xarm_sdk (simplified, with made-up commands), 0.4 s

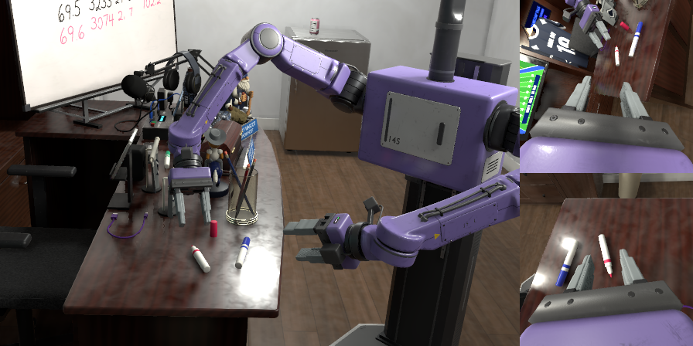R 626 -270 87, 36 59 -72, 86 -51 2, 48. L 636 36 155, 9 -94 -34, -35 29 -89, 54. Camera 1464 653 690, -70 -61 -36, -67 74 5
right.set_servo_cartesian([625.9, -269.9, 86.8, 178.6, -43.9, 60.4])
right.set_gripper_position(432)
left.set_servo_cartesian([635.5, 36.4, 155.0, -110.9, -17.8, -167.7])
left.set_gripper_position(488)

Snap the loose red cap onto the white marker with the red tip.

right.set_servo_cartesian([625.5, -267.8, 82.2, 180.1, -42.9, 60.3])
right.set_gripper_position(405)
left.set_servo_cartesian([639.4, 35.0, 149.2, -110.9, -14.9, -169.2])
